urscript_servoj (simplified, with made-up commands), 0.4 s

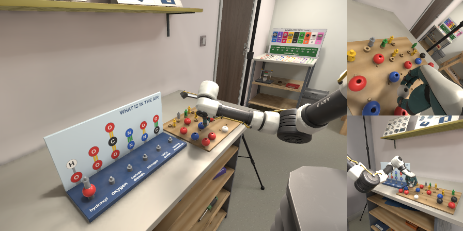R joints 7 39 96 1 -101 86, 385 -548 78, 0 0 -100, 0 -100 0, 25, tips 15 28 124, 23 68 125, 6 67 125, -10 42 56, -22 42 51. Torso joints 402. Base. Camera 280 228 520, 29 -84 -46, -95 -32 -2
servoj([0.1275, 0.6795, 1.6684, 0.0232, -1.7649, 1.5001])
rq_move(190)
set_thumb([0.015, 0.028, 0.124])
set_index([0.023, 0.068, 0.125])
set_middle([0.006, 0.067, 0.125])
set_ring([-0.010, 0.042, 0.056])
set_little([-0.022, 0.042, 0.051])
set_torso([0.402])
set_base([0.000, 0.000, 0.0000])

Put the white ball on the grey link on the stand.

servoj([0.1633, 0.5366, 1.7672, -0.0780, -1.7047, 1.2145])
rq_move(229)
set_thumb([0.018, 0.056, 0.113])
set_index([0.021, 0.054, 0.121])
set_middle([0.006, 0.054, 0.119])
set_ring([-0.010, 0.042, 0.057])
set_little([-0.021, 0.041, 0.051])
